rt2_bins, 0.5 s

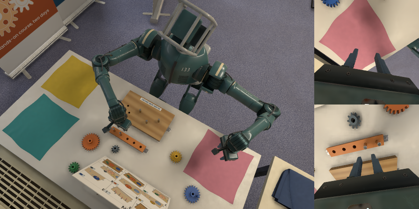R 522 -90 899, 0 1 -100, 0 -100 -1, 28. L 382 427 955, 1 -1 -100, -81 -58 0, 50. Base. Camera 763 208 1955, -39 -17 -90, -51 86 6

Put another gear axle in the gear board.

0 145 128 107 128 128 128 191 128 128 128 128 128 128 139 128 128 128
